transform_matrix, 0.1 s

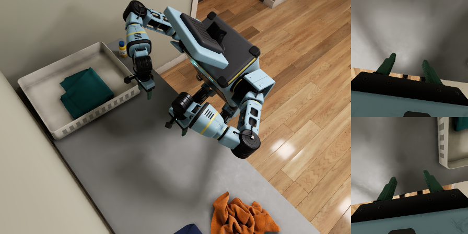R 465 -100 243, 0 0 -100, 0 -100 0, 69. L 452 168 243, 0 -1 -100, 0 -100 1, 69. Base. Camera 915 629 1367, -37 -39 -84, -79 61 6
right matrix: 1.000 -0.001 0.004 0.465 -0.001 -1.000 0.002 -0.100 0.004 -0.002 -1.000 0.243; gripper: 0.069
left matrix: 1.000 0.001 0.001 0.452 0.001 -1.000 -0.006 0.168 0.001 0.006 -1.000 0.243; gripper: 0.069
base: 0.000 0.000 0.000

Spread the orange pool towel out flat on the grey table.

right matrix: 1.000 -0.001 0.005 0.465 -0.001 -1.000 0.002 -0.100 0.005 -0.002 -1.000 0.244
left matrix: 1.000 0.001 0.001 0.452 0.001 -1.000 -0.006 0.167 0.001 0.006 -1.000 0.243
base: -0.008 0.035 0.003
